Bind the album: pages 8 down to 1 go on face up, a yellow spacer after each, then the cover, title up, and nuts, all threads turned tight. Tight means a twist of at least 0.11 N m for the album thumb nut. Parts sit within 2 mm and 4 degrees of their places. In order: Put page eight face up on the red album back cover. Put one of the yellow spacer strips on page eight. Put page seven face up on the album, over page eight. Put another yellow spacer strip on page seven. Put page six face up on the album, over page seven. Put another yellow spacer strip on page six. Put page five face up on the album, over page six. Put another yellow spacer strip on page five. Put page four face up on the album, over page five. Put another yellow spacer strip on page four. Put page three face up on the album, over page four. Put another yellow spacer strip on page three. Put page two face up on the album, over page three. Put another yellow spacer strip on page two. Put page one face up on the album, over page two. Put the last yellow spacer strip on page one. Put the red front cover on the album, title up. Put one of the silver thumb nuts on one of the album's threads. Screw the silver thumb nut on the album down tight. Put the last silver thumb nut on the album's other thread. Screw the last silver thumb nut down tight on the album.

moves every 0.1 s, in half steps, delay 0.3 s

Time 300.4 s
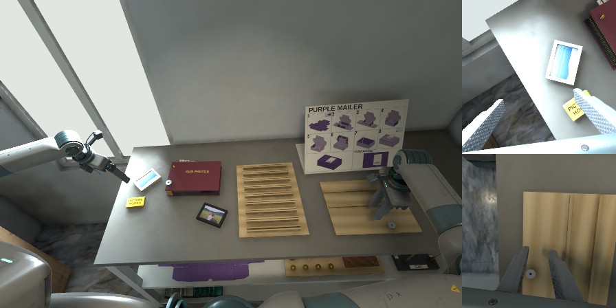C548 R615701359498600500508500600038e595619277 L362698410509597523593500462127e295618336

R532558491501470496500
R510538497
R501518498
hold
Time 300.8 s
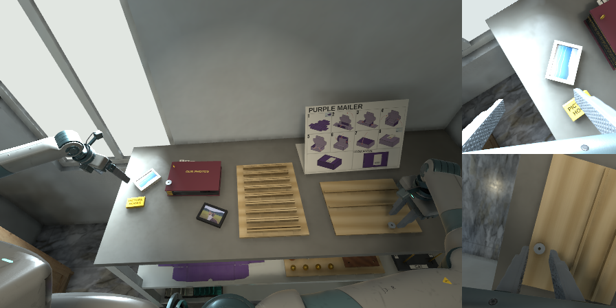C548 R631709355499600500485500599038e595620280 L362699410509597523593500462127e295618336

hold
hold
hold
hold
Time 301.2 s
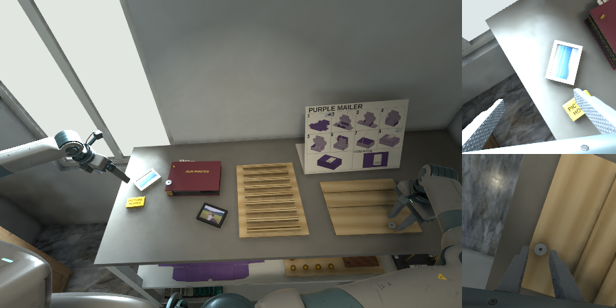C548 R632712355500600500480500598038e595621281 L362699410509597523593500462127e295618336

hold
R494496498
hold
R494496500
hold
R496496499500498500500
hold
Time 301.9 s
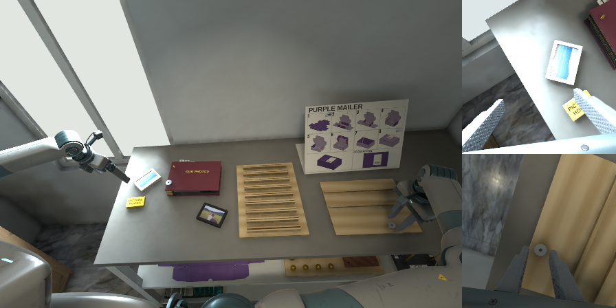C548 R632712355500600500480500598038e595621281 L362699410509597523593500462127e295618336

hold
R498510499
R497526501498500499500
R497534503
R499534502
